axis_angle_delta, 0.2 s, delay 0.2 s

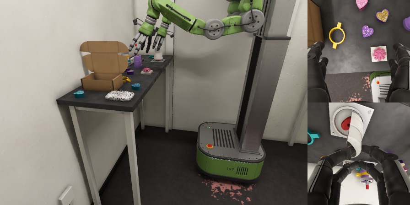R 588 -105 908, 39 11 -91, -28 96 -1, 4, tips 18 -9 147, 18 10 147, -18 5 145, -18 -6 145. L 599 252 950, 42 5 -91, -14 -98 -11, 126, tips 18 74 147, 18 -74 147, -18 -74 147, -18 74 147. Base. Camera 274 1233 1115, 22 -87 -43, -97 -24 -3

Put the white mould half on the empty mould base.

right position: 0.0 -0.1 -1.3; rotation: -0.74 0.39 -0.54 0.9; gripper: 0.0; thumb: 0.0 1.6 -0.8; index: 0.0 -2.3 -1.2; middle: 0.0 -1.8 -1.0; ring: 0.0 1.8 -0.9
left position: 0.0 0.0 0.0
base: 0.0 0.0 0.0
